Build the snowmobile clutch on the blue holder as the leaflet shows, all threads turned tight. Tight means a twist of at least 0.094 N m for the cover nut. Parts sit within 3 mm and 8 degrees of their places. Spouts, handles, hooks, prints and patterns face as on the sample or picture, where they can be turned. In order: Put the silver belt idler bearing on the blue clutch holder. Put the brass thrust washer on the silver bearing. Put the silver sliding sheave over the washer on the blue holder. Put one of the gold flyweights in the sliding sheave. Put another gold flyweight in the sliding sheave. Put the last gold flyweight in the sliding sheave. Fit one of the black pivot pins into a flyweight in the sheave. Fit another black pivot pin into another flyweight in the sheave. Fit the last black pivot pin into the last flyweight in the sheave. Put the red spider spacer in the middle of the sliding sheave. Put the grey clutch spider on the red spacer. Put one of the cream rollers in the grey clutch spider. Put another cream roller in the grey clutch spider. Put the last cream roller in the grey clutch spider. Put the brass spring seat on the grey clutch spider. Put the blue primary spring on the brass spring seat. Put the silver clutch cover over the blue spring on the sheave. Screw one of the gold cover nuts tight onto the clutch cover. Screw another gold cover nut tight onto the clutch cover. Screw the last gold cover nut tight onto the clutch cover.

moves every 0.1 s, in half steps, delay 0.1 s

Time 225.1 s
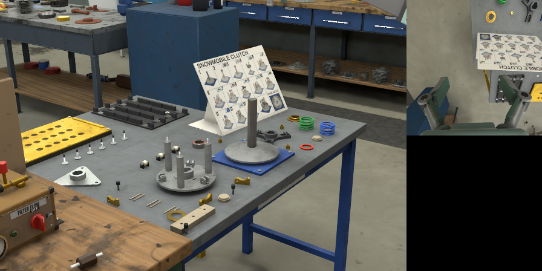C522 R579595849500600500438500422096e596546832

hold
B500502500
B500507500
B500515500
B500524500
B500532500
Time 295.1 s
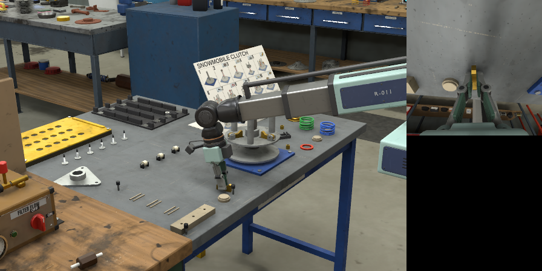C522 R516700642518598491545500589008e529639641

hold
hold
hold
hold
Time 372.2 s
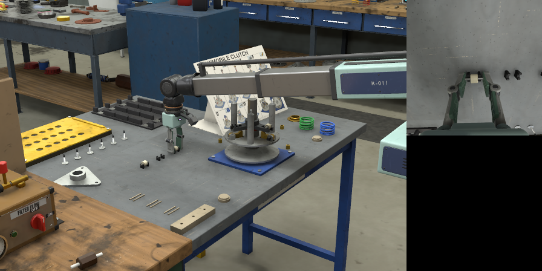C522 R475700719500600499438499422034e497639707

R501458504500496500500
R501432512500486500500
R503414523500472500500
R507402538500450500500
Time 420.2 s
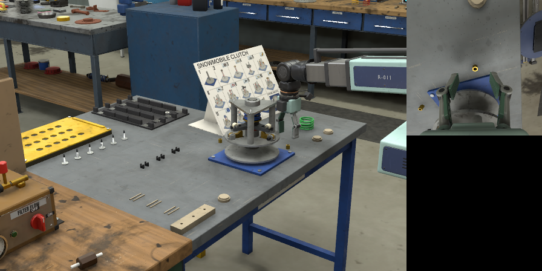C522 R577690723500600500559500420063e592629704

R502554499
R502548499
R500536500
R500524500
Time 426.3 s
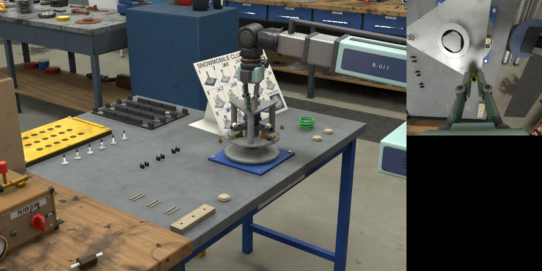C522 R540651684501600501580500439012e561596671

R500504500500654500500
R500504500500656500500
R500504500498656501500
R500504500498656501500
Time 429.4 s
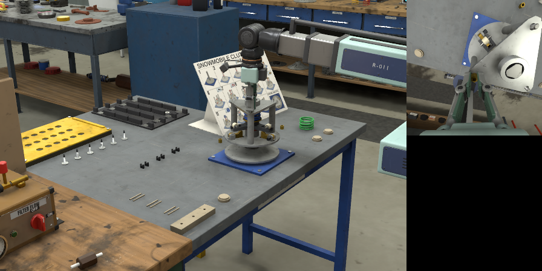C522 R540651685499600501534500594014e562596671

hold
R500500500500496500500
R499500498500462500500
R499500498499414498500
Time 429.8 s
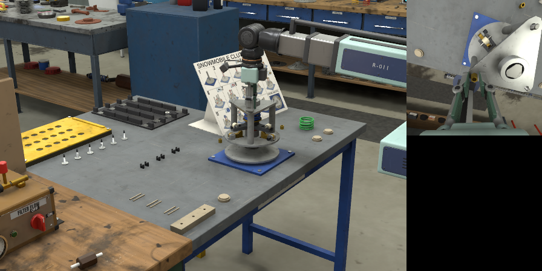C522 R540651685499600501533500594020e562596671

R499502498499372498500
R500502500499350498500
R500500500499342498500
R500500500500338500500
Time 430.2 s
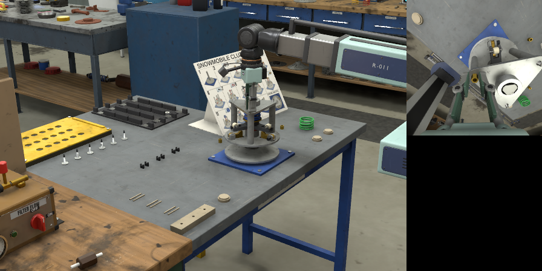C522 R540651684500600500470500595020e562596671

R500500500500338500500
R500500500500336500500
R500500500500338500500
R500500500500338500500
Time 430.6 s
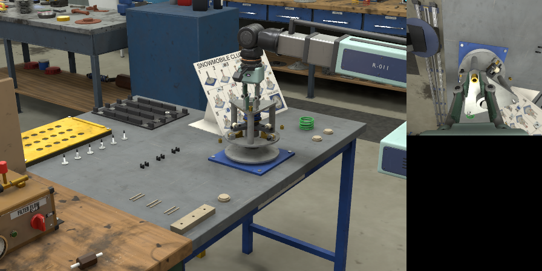C522 R540651684500600500408500538020e561596671

R500500500500338500500
R500500500500338500500
R500500500500336500500
R500500500500336500500
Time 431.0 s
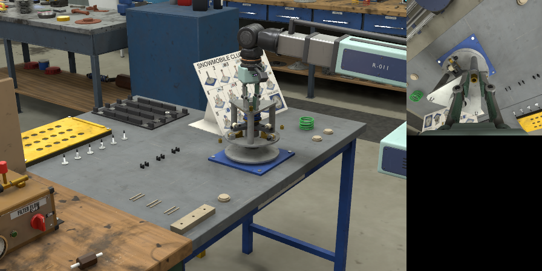C522 R540651684500600500411500454020e561596671

R500500500500336500500
R500500500500338500500
R500500500500338500500
R500500500500338500500
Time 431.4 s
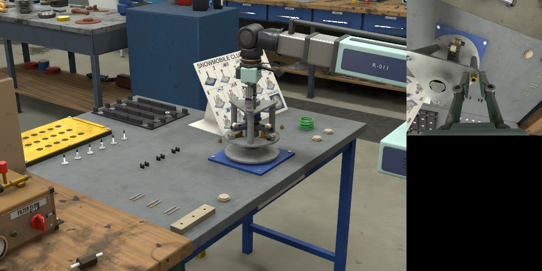C522 R540651684500600500478500402020e561596671

R500500500500338500500
R500500500500338500500
R500500500500338500500
R500500500500336500500
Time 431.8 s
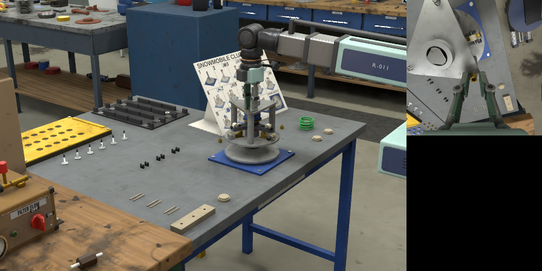C522 R540651684500600500561500421020e561596671

R500500500500336500500
R500500500500340500500
R500500500500376500500
hold
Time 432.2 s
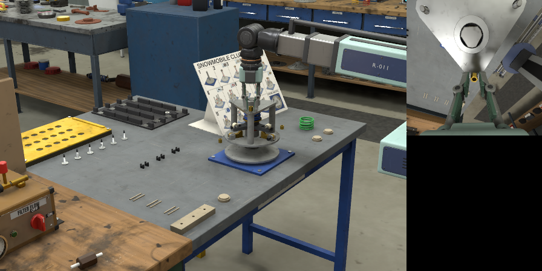C522 R540651684500600500600500495020e561596671

R500500500500466500500
hold
hold
hold
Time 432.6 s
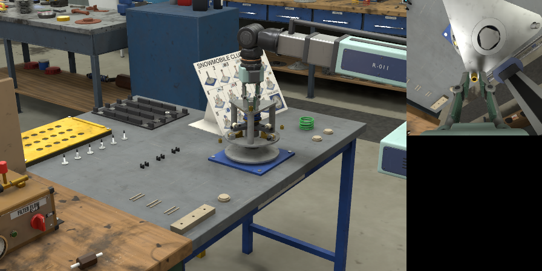C522 R540651684500600500598500518020e561596671

R500500500500500500480
hold
hold
hold
hold
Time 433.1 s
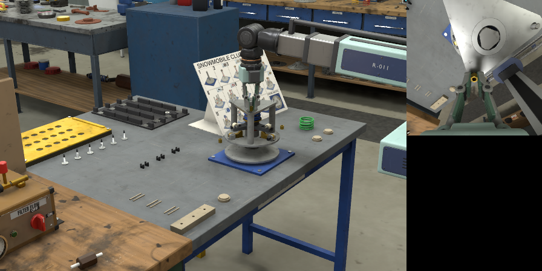C522 R540651684500600500598500518012e561596671

hold
R500500500500550500500
R500500500500598500500
R500500500500640500500
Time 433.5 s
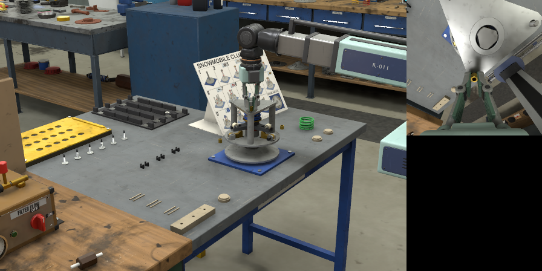C522 R540651684500600500600500508012e561596671

R500500500500654500500
R500500500500660500500
R500500500500662500500
R500500500500662500500
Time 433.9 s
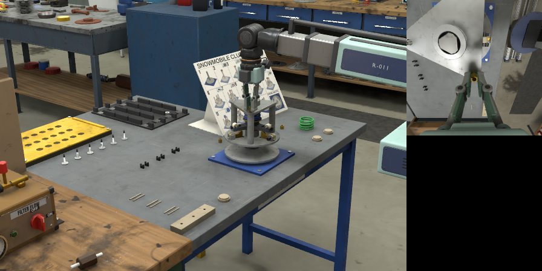C522 R540651684500600500574500433012e561596671

R502500499500662500500
R502500499500662500500
R502500499500664500500
R502500499500664500500
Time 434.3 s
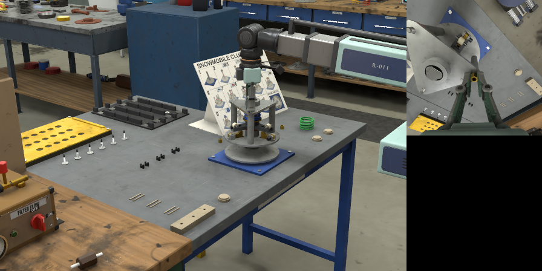C522 R540651685500600500497500400012e561596671

R502500499500664500500
R500500497500662500500
R500500497500662500500
R500500497500662500500
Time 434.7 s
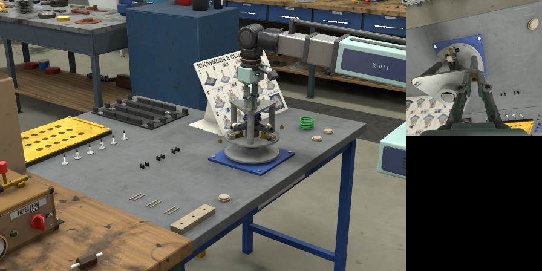C522 R540651685500600500421500439012e561596671

R500500497500662500500
R500500497498662501500
R500500497498662501500
R498500497498664501500
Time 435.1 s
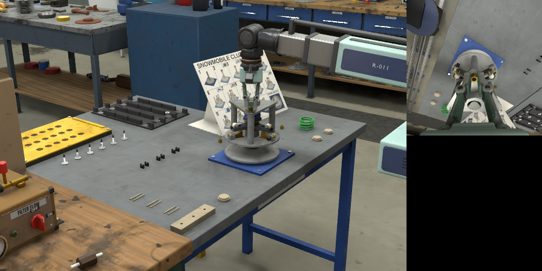C522 R540651685500600500402500521012e561596671

R498500497498664501500
R498500497500664500500
R498500497500662500500
R498500497500662500500
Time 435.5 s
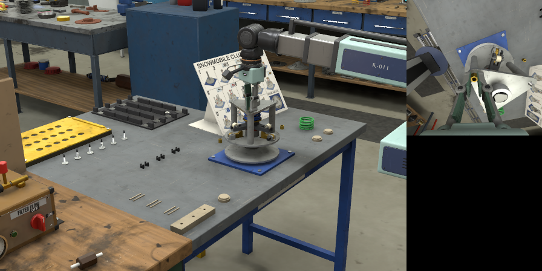C522 R541651685500600500454500589012e561596671

R499500498498654501500
R499500498500614500500
R499500498500566500500
R499500498500528500500
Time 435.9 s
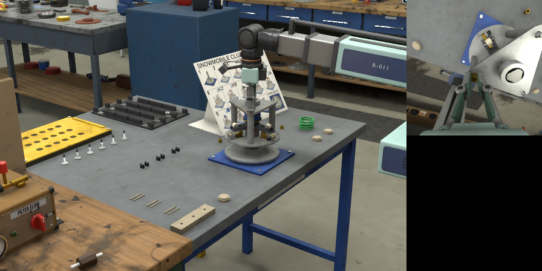C522 R541651684500600500527500596012e561597671

hold
hold
hold
R499500498500500500510
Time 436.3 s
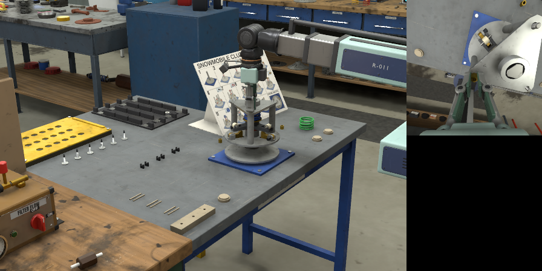C522 R541651684500600500534500594012e561597671

R499500498500500500508
hold
hold
R498500501500492500500
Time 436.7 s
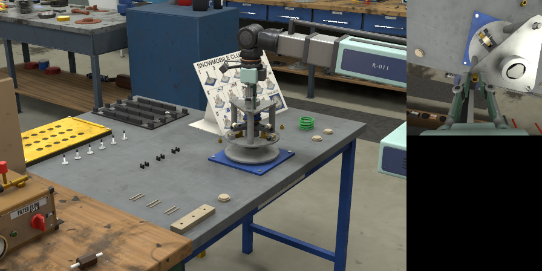C522 R540651684500600500534500594020e561597671

R500500500500452500500
R500500500500404500500
R500500500500366500500
R500500500500346500500
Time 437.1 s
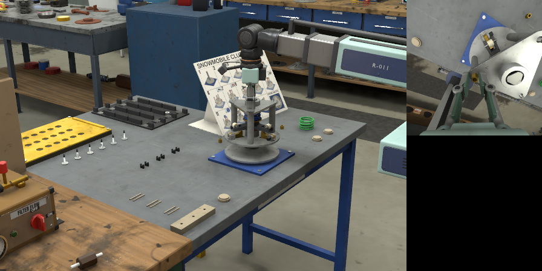C522 R540651684500600500507500600020e561597671

R500500500500340500500
R500500500500338500500
R500500500500338500500
R500500500500338500500
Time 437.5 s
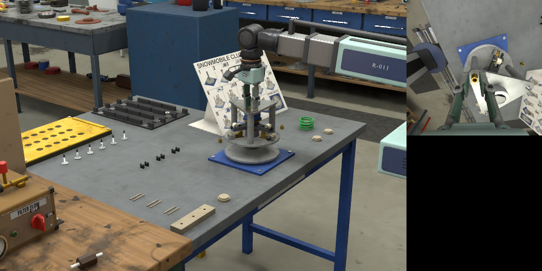C522 R540651684500600500430500571020e561597671

R500500500500338500500
R500500500500338500500
R500500500500338500500
R500500500500338500500
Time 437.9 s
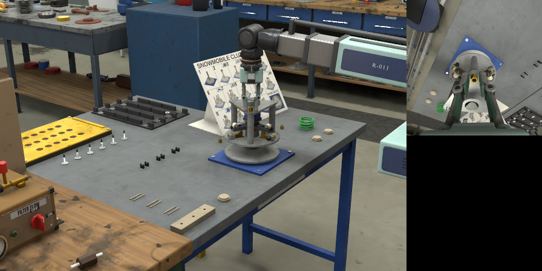C522 R540651684500600500400500492020e561597671

R500500500500336500500
R500500500500336500500
R500500500500336500500
R500500500500338500500
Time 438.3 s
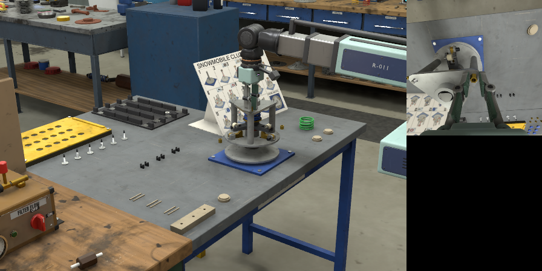C522 R540651684500600500442500418020e562597671

R500500500502338499500
R500500500502338499500
R500500500502338499500
R500500500500338500500
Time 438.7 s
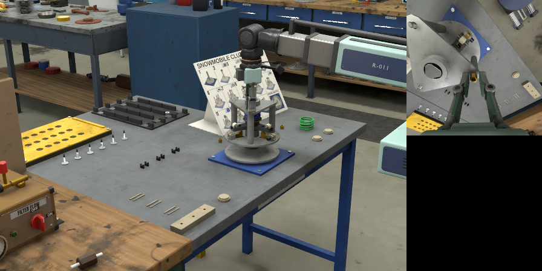C522 R540651684500600500525500403020e562597671

R500500500500338500500
R500500500500338500500
R500500500500336500500
R500500500500344500500
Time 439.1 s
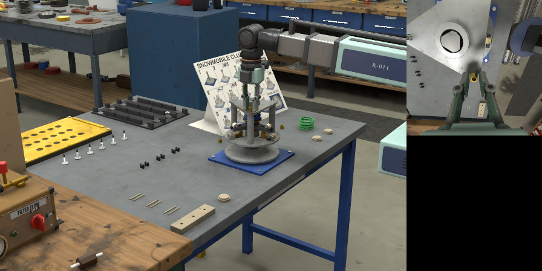C522 R540651684500600500590500457020e561597671

R500500500500386500500
R500500500500434500500
hold
hold
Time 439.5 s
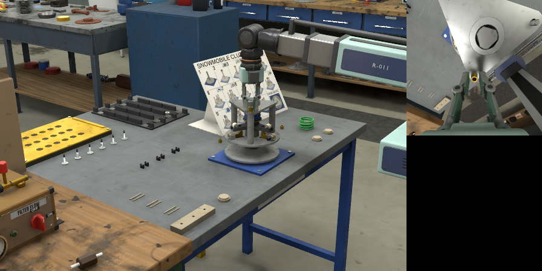C522 R540651684500600500599500515020e561597671

hold
hold
R500500500500500500480
hold
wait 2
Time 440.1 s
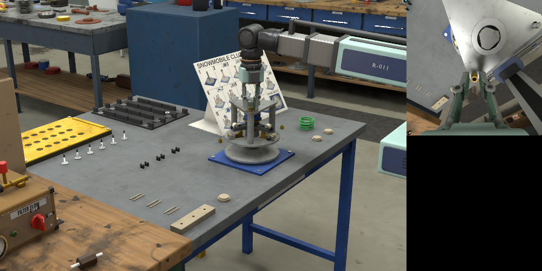C522 R540651684500600500599500517017e561597671

hold
hold
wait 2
R500500500500548500500
R500500500500596500500
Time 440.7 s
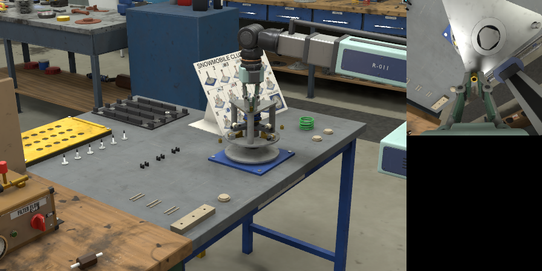C522 R540651684500600500599500517012e561597671

R500500500500638500500
R500500500500654500500
R500500500500660500500
R500500500500662500500
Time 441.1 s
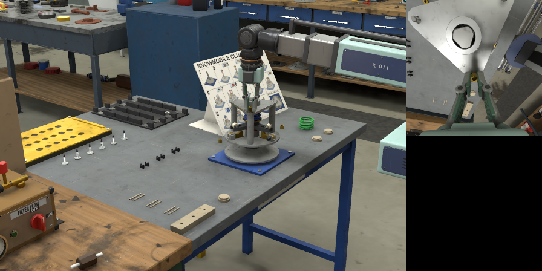C522 R540651684500600500592500460012e561597671

R500500500500662500500
R502500499500662500500
R502500499500662500500
R502500499500664500500
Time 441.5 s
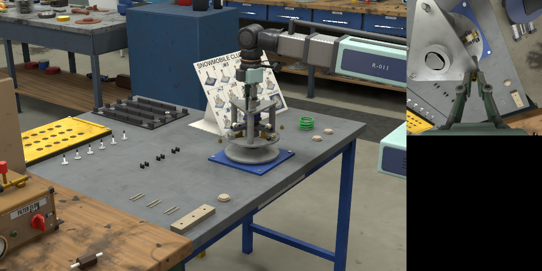C522 R540651684500600500529500404012e561597671

R502500499500664500500
R502500499500664500500
R502500499498662501500
R500500497498662501500
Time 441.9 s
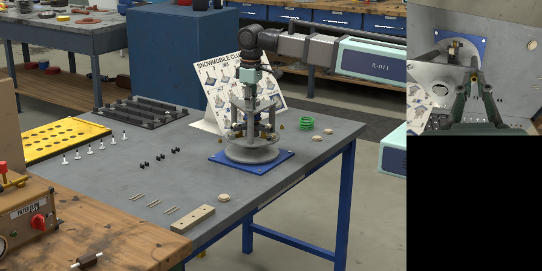C522 R540651685500600501445500417012e561597671

R500500497498662501500
R500502497500662500500
R500502497498662501500
R500502497498662501500
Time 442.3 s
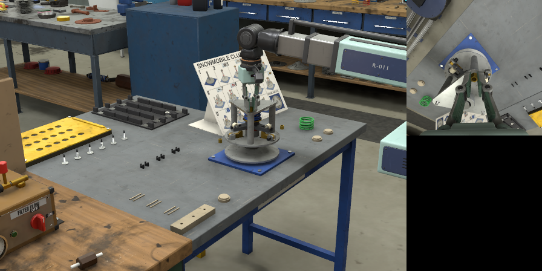C522 R540651685500600500401500489012e561597671

R499502496498662501500
R499502496498662501500
R498502497498662501500
R498502497500664500500
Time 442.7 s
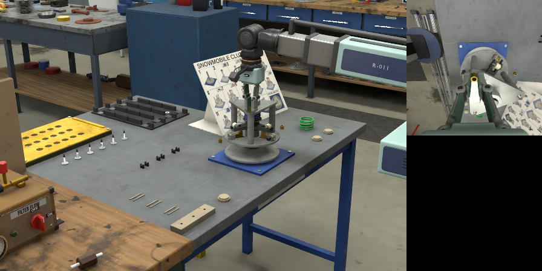C522 R541652685500600500427500569012e561597671

R498502497500664500500
R498502497500656500500
R498500497500614500500
R497500500500566500500
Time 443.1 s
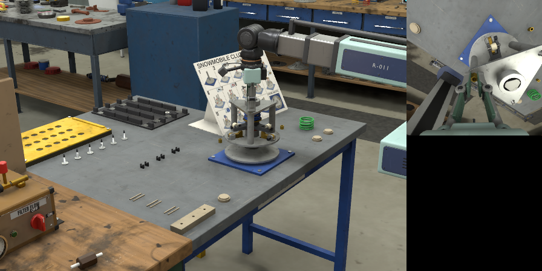C522 R541652685500600500506500600012e561597671

hold
hold
hold
hold
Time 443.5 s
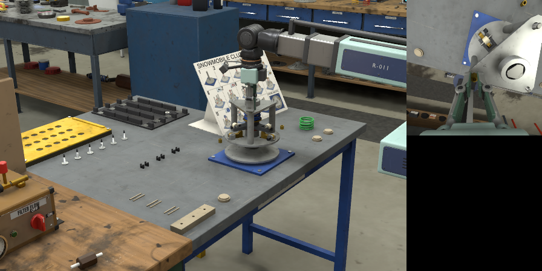C522 R541652684501600500534500594012e561597671

R499500498501500502510
R499500498501500502508
hold
R500500500
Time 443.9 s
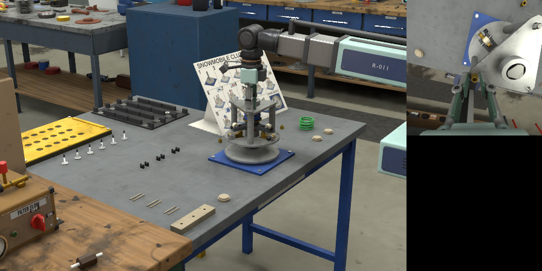C522 R540652684500600500534500594021e561597671

R500500500500492500500
R500500500500450500500
R500500500500404500500
R500500500500364500500
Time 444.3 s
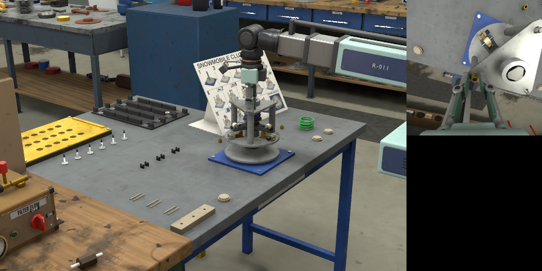C522 R540652684500600500523500597020e561597671

R500500500500348500500
R500500500500340500500
R500500500500338500500
R500500500500338500500
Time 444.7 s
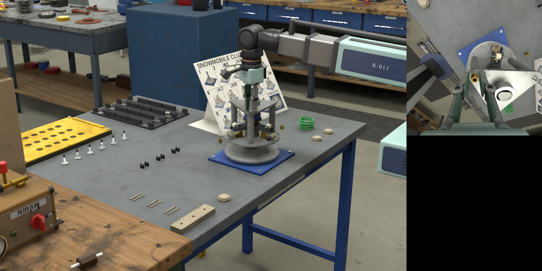C522 R540652684500600500446500584020e562597671

R500500500500338500500
R500500500500338500500
R500500500500338500500
R500500500500338500500
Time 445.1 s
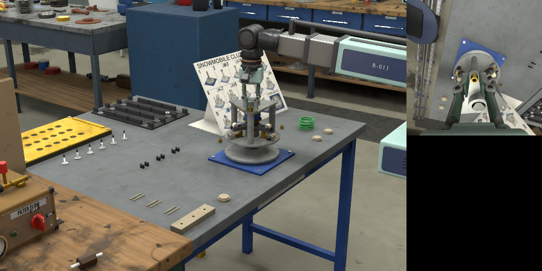C522 R540652684500600500401500513020e562597671

R500500500500336500500
R500500500500336500500
R500500500500336500500
R500500500500338500500
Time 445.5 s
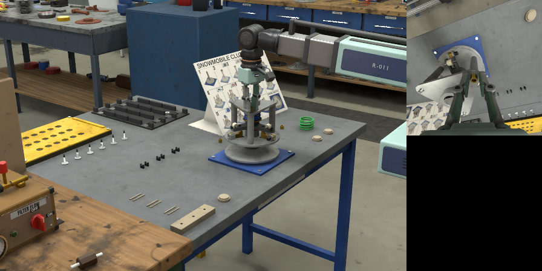C522 R540652684500600500426500432020e562597671

R500500500500338500500
R500500500500338500500
R500500500501338502500
R500500500501338502500
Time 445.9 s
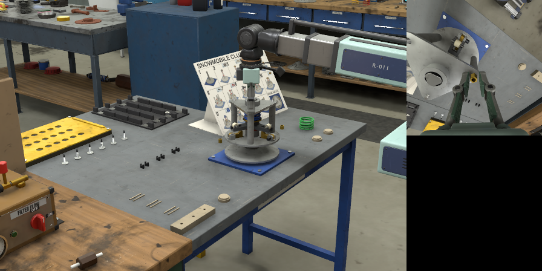C522 R540652684500600500504500400020e561597671

R500500500501338502500
R500500500502338499500
R500500500502336499500
R500500500500336500500
